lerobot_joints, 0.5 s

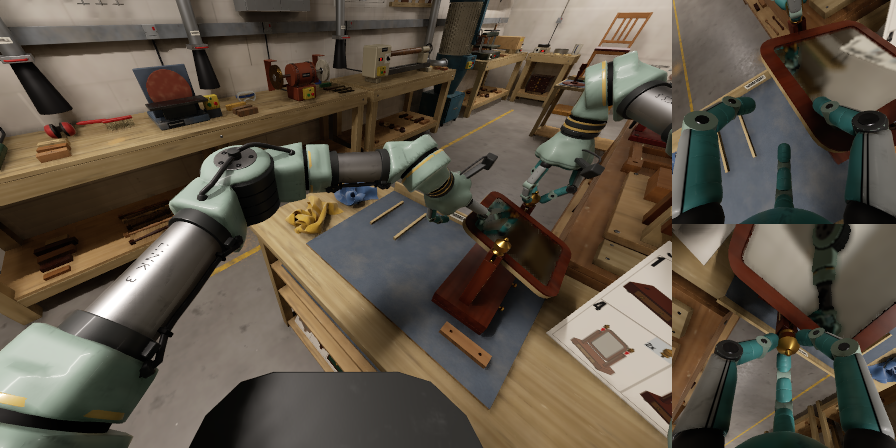R joints 109 46 -104 49 -123 121 90, 585 -489 273, 1 -2 -100, 65 76 -1, 20, tips 0 -15 146, 20 12 147, -13 7 146. L joints 96 -9 -93 73 -117 50 -64, 553 -302 260, 35 -67 -65, -81 -56 15, 74, tips 0 45 147, 39 -22 147, -39 -22 147. Torso joints 379. Base. Head 0 41. Camera 112 -4 601, 75 0 -66, 0 -100 0
{"right_j1.pos": 109.2, "right_j2.pos": 46.1, "right_j3.pos": -103.8, "right_j4.pos": 48.6, "right_j5.pos": -123.2, "right_j6.pos": 121.5, "right_j7.pos": 90.1, "right_grip.pos": 14, "right_thumb_x.pos": 0.0, "right_thumb_y.pos": -15.1, "right_thumb_z.pos": 146.3, "right_index_x.pos": 20.4, "right_index_y.pos": 11.9, "right_index_z.pos": 146.8, "right_middle_x.pos": -12.9, "right_middle_y.pos": 7.2, "right_middle_z.pos": 145.5, "left_j1.pos": 96.4, "left_j2.pos": -8.8, "left_j3.pos": -92.5, "left_j4.pos": 72.8, "left_j5.pos": -117.1, "left_j6.pos": 49.6, "left_j7.pos": -63.6, "left_grip.pos": 52, "left_thumb_x.pos": 0.0, "left_thumb_y.pos": 45.2, "left_thumb_z.pos": 147.3, "left_index_x.pos": 38.8, "left_index_y.pos": -22.3, "left_index_z.pos": 146.6, "left_middle_x.pos": -38.8, "left_middle_y.pos": -22.2, "left_middle_z.pos": 146.8, "t1.pos": 379.0, "forward.pos": 0.0, "left.pos": 0.0, "turn_left.pos": 0.0, "pan.pos": 0.0, "tilt.pos": 41.2}

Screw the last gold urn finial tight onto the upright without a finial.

{"right_j1.pos": 108.4, "right_j2.pos": 46.2, "right_j3.pos": -101.6, "right_j4.pos": 48.6, "right_j5.pos": -125.1, "right_j6.pos": 122.8, "right_j7.pos": 110.0, "right_grip.pos": 3, "right_thumb_x.pos": 0.0, "right_thumb_y.pos": -0.6, "right_thumb_z.pos": 139.0, "right_index_x.pos": 0.4, "right_index_y.pos": -1.1, "right_index_z.pos": 134.8, "right_middle_x.pos": 3.2, "right_middle_y.pos": 0.2, "right_middle_z.pos": 136.5, "left_j1.pos": 96.3, "left_j2.pos": -8.8, "left_j3.pos": -92.5, "left_j4.pos": 72.8, "left_j5.pos": -117.1, "left_j6.pos": 49.6, "left_j7.pos": -63.6, "left_grip.pos": 52, "left_thumb_x.pos": 0.0, "left_thumb_y.pos": 45.2, "left_thumb_z.pos": 146.3, "left_index_x.pos": 39.2, "left_index_y.pos": -22.3, "left_index_z.pos": 146.6, "left_middle_x.pos": -38.6, "left_middle_y.pos": -23.0, "left_middle_z.pos": 146.8, "t1.pos": 379.0, "forward.pos": 0.0, "left.pos": 0.0, "turn_left.pos": 0.0, "pan.pos": 0.0, "tilt.pos": 41.2}
